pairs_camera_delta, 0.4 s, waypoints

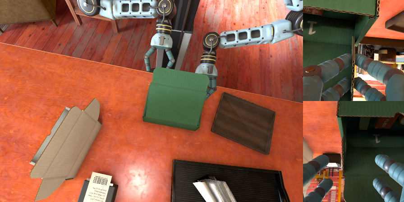R 27 -131 658, -13 95 30, 99 14 -4, 59, tips 19 -39 131, 19 36 131, -19 36 131, -19 -38 131. L 214 -20 674, -13 99 9, 99 12 5, 0, tips 18 6 131, 19 -7 131, -19 -8 131, -19 6 131. Base. Camera 744, 2 -39 -92

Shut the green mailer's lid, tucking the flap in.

R: position x=+38 y=-27 z=-38 rotation rx=+15.5 ry=+2.6 rz=-0.6 grip=+1 thumb thumb_x=+0 thumb_y=+2 thumb_z=+0 index index_x=+0 index_y=+2 index_z=+0 middle middle_x=+0 middle_y=+2 middle_z=+0 ring ring_x=+0 ring_y=+0 ring_z=+0 | L: position x=+1 y=+1 z=+0 rotation rx=-0.1 ry=-0.1 rz=-0.1 thumb thumb_x=+0 thumb_y=-10 thumb_z=-5 index index_x=+0 index_y=+16 index_z=-8 middle middle_x=+0 middle_y=+14 middle_z=-7 ring ring_x=+0 ring_y=-15 ring_z=-8 | base forward=+0 left=+0 turn_left=+0.0
